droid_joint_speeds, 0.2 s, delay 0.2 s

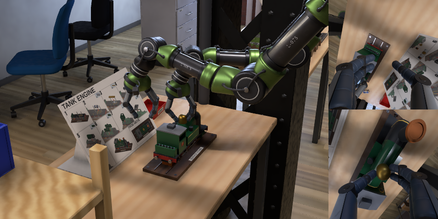R joints -26 28 65 6 -61 168, 611 43 1005, -11 -8 -99, -80 -59 14, 27, tips 0 -23 146, 12 22 147, -12 22 147. L joints -1 28 78 -12 -76 -156, 670 221 1083, -13 -6 -99, 92 37 -14, 38, tips 0 29 146, 12 -27 146, -12 -27 146. Torso joints 830. Base. Camera -81 1423 1756, 44 -79 -42, -88 -48 -2

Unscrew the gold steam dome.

[0.00, 0.00, 0.01, 0.00, 0.00, 0.00, 0.95, 0.000, 0.064, -0.041, 0.000, -0.050, -0.025, 0.000, -0.049, -0.021, 0.00, 0.00, 0.01, 0.00, 0.00, 0.00, 0.70, 0.000, 0.000, 0.000, 0.000, 0.000, 0.000, 0.000, 0.000, 0.000, 0.000, 0.000, 0.000, 0.00]
